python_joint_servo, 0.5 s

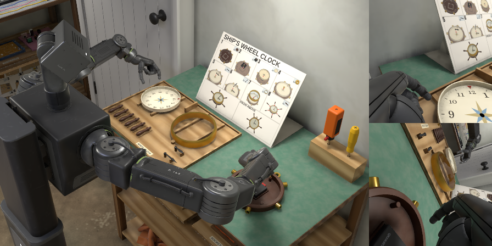R joints 88 74 -107 95 128 -38 -96, 527 -330 873, 44 -1 -90, 10 99 3, 40, tips 12 4 105, 13 76 106, 5 37 62, -8 34 55, -18 33 50. L joints 63 36 -39 26 102 -75 -31, 640 336 866, -19 -62 -77, -96 29 0, 41, tips 13 -3 105, 13 -76 105, 6 -37 62, -9 -33 55, -18 -33 50. Torso joints 679. Base. Camera -446 -1074 2054, 52 58 -63, 74 -67 -1
right.servo_j([1.539, 1.297, -1.859, 1.663, 2.229, -0.662, -1.679])
right.gripper.move(0.040)
right.move_thumb(0.012, 0.004, 0.105)
right.move_index(0.013, 0.076, 0.106)
right.move_middle(0.005, 0.037, 0.062)
right.move_ring(-0.008, 0.034, 0.055)
right.move_little(-0.018, 0.033, 0.050)
left.servo_j([1.100, 0.621, -0.674, 0.456, 1.788, -1.303, -0.538])
left.gripper.move(0.041)
left.move_thumb(0.013, -0.003, 0.105)
left.move_index(0.013, -0.076, 0.105)
left.move_middle(0.006, -0.037, 0.062)
left.move_ring(-0.009, -0.033, 0.055)
left.move_little(-0.018, -0.033, 0.050)
torso.move(0.679)
base.move(0.000, 0.000, 0.000)

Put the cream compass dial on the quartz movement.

right.servo_j([1.755, 1.127, -2.143, 1.841, 1.824, -0.307, -0.709])
right.move_thumb(0.012, 0.003, 0.105)
right.move_index(0.013, 0.075, 0.106)
right.move_middle(0.005, 0.037, 0.063)
right.move_ring(-0.008, 0.034, 0.056)
right.move_little(-0.018, 0.033, 0.051)
left.servo_j([1.133, 0.580, -0.676, 0.353, 1.779, -1.305, -0.597])
left.move_thumb(0.013, -0.002, 0.104)
left.move_ring(-0.009, -0.034, 0.055)
